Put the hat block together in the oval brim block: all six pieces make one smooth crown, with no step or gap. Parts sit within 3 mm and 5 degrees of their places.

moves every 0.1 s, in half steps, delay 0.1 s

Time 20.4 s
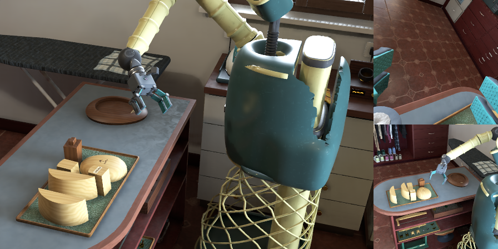C530 R483714645545550427427473437112e508628781

hold
R500496500
R500488500e500488500
R500474500e500474500
R502462499e500462500
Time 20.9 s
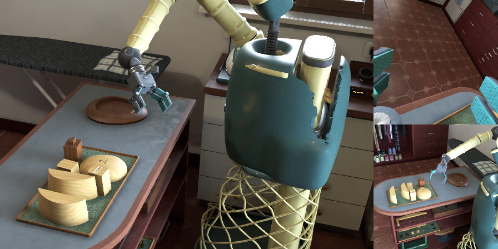C530 R483710645545550426427473437112e508626782

R502454499e503456500
R500450500e503454500
R500452500e503454500
R500456500e500456500
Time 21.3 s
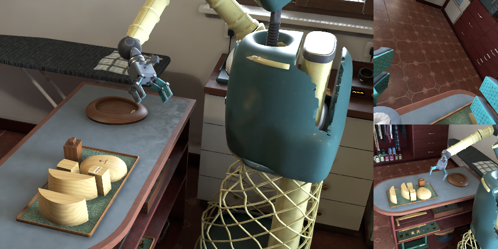C530 R483701645545550426427473437112e509616782

R500458500e500458500
R500458500e500458500
R500458500e500458500
R500458500e500458500
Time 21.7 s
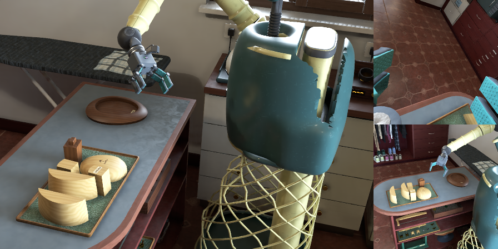C530 R483692645545550427427473437112e509607782

R500460500e500460500
R500462500e500462500
R500462500e498462501
R502460499e498460501
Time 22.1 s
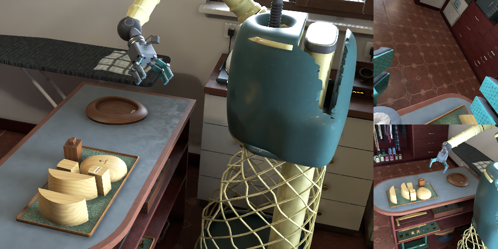C530 R483683645545550427427473437112e509598782

R502460499e500458500
R500462500e499460498
R500468500e494464499
R500482500e494476499
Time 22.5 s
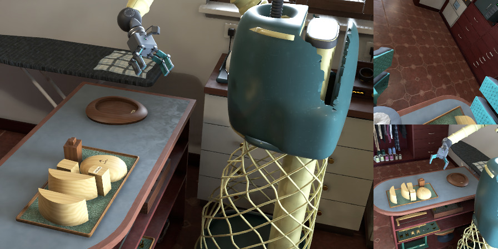C530 R483675645545550427427473437112e508590782

R500494500
hold
hold
hold
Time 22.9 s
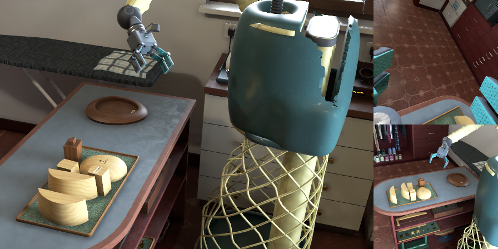C530 R483674645545550427427473437112e508589781

hold
B500500502
B499500508
B497500519
R502500496 B495500531
